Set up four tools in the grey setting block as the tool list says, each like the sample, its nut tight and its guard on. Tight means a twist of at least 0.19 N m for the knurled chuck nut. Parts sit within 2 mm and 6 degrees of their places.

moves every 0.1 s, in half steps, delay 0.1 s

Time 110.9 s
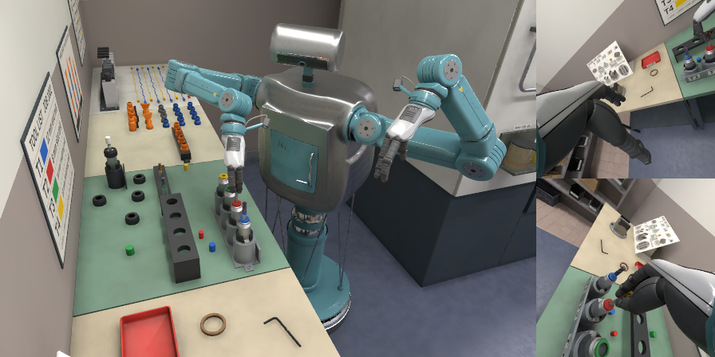C532 R486645466500600500495500400000t515540624i524554626m507553625e438596546 L576608439500600500565500576096t515512623i521394624m504394625e639614463

hold
hold
hold
R500512500
R500524502
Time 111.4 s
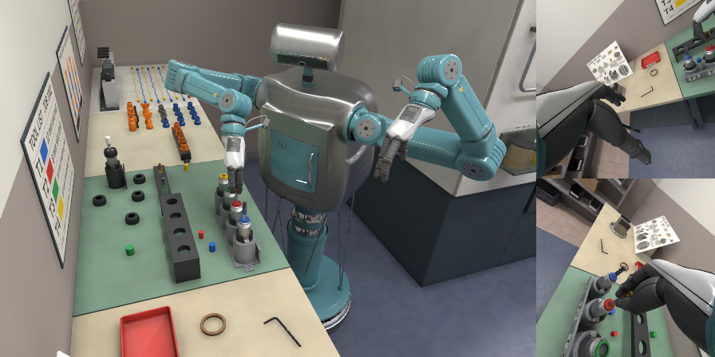C532 R487646466500600500495500400000t515540624i524554626m507553625e438597545 L576608439500600500565500576096t515512623i521394624m504394625e639614463

R500530502
R500530502
R500524502
R500516500
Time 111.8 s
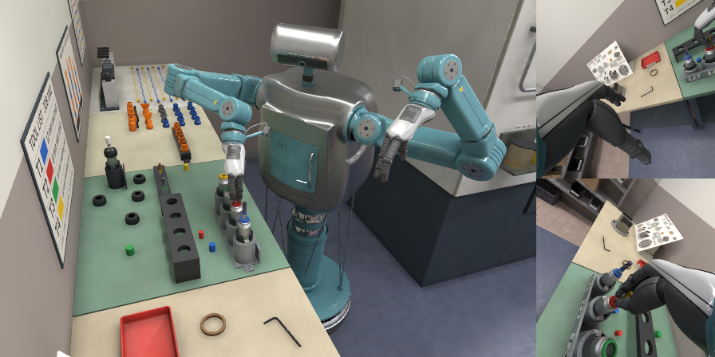C532 R487652467500600500495500400000t515540624i524554626m507553625e437600545 L576608439500600500565500576096t515512623i521394624m504394625e639614463

hold
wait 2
Rt500504499i500498499m499498499
R500498500t500499500i500503500m500503500
Rt500493500i501507500m500508500
